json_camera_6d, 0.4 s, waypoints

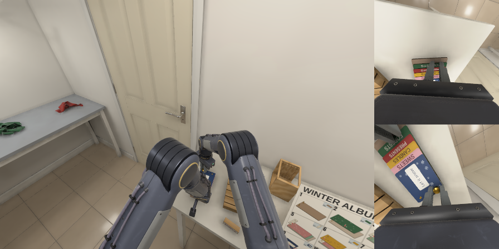R 97 265 861, -1 79 61, -62 -48 62, 17. L 48 366 761, -5 51 86, -89 -41 20, 12. Base. Camera 774, 0 -79 -61
{"right": {"position": [0.097, 0.265, 0.861], "rotation": [-0.781, 0.377, -0.498, -0.625, -0.478, 0.617], "gripper": 0.017}, "left": {"position": [0.048, 0.366, 0.761], "rotation": [-0.451, 0.754, -0.478, -0.891, -0.409, 0.197], "gripper": 0.012}, "base": [0.000, 0.000, 0.000]}

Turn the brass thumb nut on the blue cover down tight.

{"right": {"position": [0.097, 0.265, 0.861], "rotation": [-0.979, -0.125, 0.163, 0.205, -0.597, 0.776], "gripper": 0.032}, "left": {"position": [0.048, 0.368, 0.761], "rotation": [-0.444, 0.755, -0.482, -0.894, -0.405, 0.190], "gripper": 0.012}, "base": [0.000, 0.001, 0.001]}
